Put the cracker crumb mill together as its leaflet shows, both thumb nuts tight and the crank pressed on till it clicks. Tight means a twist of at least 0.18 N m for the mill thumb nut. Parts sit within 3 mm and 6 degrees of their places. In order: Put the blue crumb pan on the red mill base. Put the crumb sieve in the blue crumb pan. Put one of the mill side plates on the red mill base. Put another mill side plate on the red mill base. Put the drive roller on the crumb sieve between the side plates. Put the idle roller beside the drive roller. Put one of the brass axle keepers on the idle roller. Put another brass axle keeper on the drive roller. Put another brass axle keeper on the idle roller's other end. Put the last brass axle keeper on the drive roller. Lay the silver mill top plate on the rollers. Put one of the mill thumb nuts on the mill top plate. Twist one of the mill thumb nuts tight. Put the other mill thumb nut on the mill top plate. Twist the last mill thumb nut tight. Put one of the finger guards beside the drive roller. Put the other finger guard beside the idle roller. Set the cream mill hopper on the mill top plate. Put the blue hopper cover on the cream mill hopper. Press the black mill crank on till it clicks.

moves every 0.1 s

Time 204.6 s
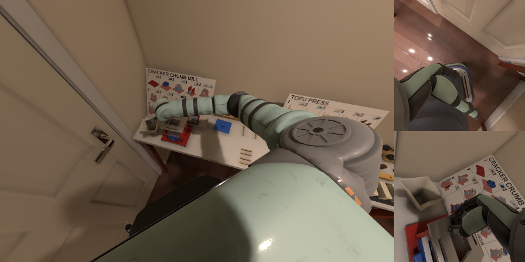C557 R460644360501600500463500593028t513519604i519559605m503560606e540588333 L437738245534551579525414544080t513510603i518411604m503410605e441626200 E471557

R501498498499453501500i499501500
R501498499499453501500
R502498499499452500500
R502498499499452500500
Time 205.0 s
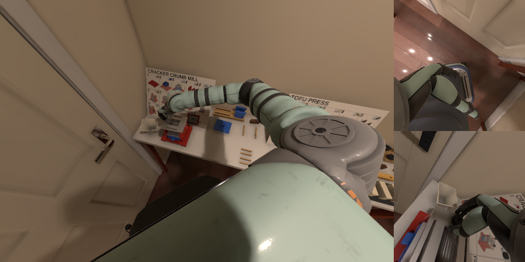C557 R460645359502600500410502545028t513519604i518560605m503560605e549579339 L437738245534551579525414544080t513510603i518411604m503410605e441626200 E471557

R501498500499455501500
R501497501499457501500
R500497501499456500500
R500497499499454501500t500501500m500498500
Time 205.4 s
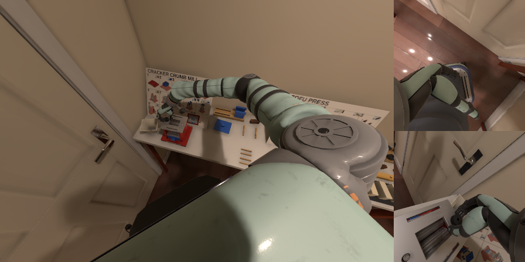C557 R460644360502600500402502478028t513519604i518560605m503560606e546576340 L437738245534551579525414545080t513510603i518411604m503410605e441626200 E471557

R500498498499453501500t500505500i500496500m500494500
R500498499500454501500
R500498498500467500500t500505500i500496500m500494500
R500498498t500499500i500496500m500494499
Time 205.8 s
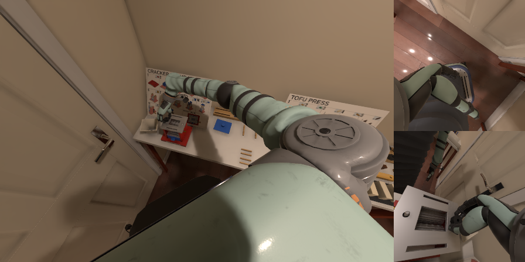C557 R460644360500600500429500430021t513522605i518556605m503555606e530579335 L437738245534551579525414545080t513510603i518411604m503410605e441626200 E471557

R501498499500498499500i500496500m500499499
Ri500496500
Ri500495500
Rt500505499i500498499m500497499
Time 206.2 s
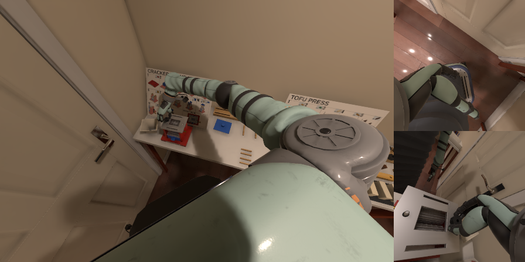C557 R460644360500600500429500430021t513520605i518553606m503555605e529579335 L437738245534551579525414544080t513510603i518411604m503410605e441626200 E471557

R500499500500516500500t500510498i500496498m500495499
R500499500500539500500t500509498e544498511
R502499500501549500500t501509498i500496499
R503499500501550500500t501510498i499494499
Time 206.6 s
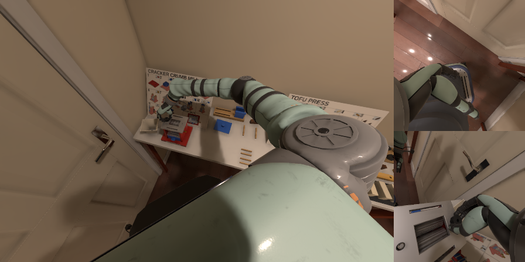C557 R460645360502600501402503479018t513523604i518553605m503554605e542577339 L437738245534551579525414544080t513510603i518411604m503410605e441626201 E471557

R501499499500548501500t501512497i499493498m501494498
R500499498499543502500t501513496i499491497e514493503
R500499497499540501500t501515495i499490496m501493497e513518494
R500499498500544500500i500491497
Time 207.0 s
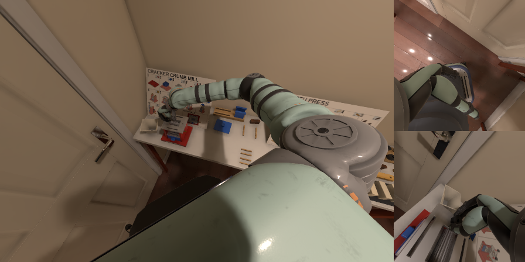C557 R460644360502600499407502536017t512523604i517552605m504554605e550575340 L437738245534551579525414545080t513510603i518411604m503410605e441626200 E471557

R500499499501551501500
R500498499502554501500
R500498499502554500500
R499498500501554500500
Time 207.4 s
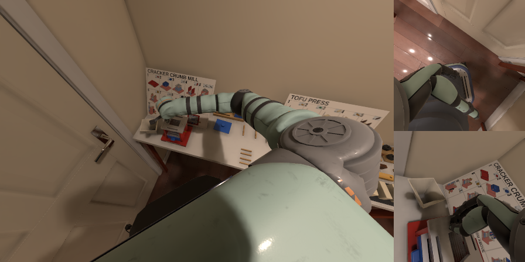C557 R460644360500600498470501595017t513523604i518552605m504554605e543587334 L437738245534551579525414545080t513510603i518411604m503410605e441626200 E471557

R499498500501554500500
R501498499501554499500
R501498498501553499500e452509475
R501498498501536499500
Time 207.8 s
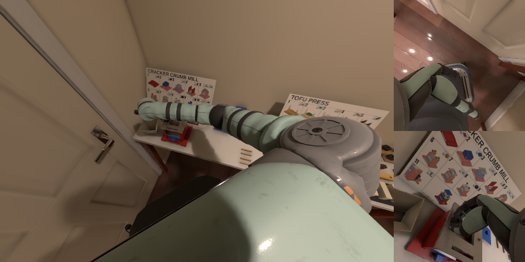C557 R460644361499600499545501589017t513524604i518552605m504554605e525594324 L437738245534551579525414545080t513510603i518411604m503410605e441626200 E471557

R501498497
hold
R501498498501501500500
R501498498
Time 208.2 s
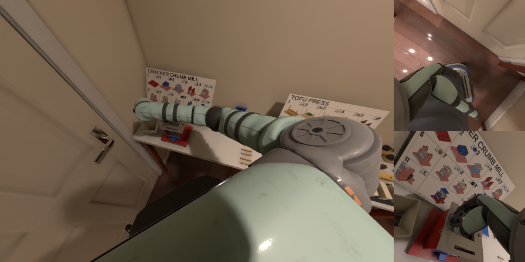C557 R460644360500600500550500586017t513524604i519552605m504554605e521594322 L437738245534551579525414545080t513510603i518411604m503410605e441626199 E471557

R501498498500500500500
Rt502514496m500492497
Rt502512497i499492498m500493498
Rt501505499i499497499m500497499
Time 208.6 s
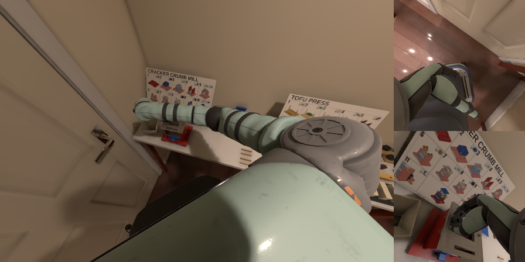C557 R460644360500600500550500587017t514524604i519553605m504555606e521594322 L437738245534551579525414545080t513510603i518411604m503410605e441626200 E471557

R501498498500501500500t499500500i500500499m501500500
Rt499499500i500501500m500501500
R501498498500499500500t500498500i500501500m500502500
R500498499500483500500t500497500i500501500m500502500
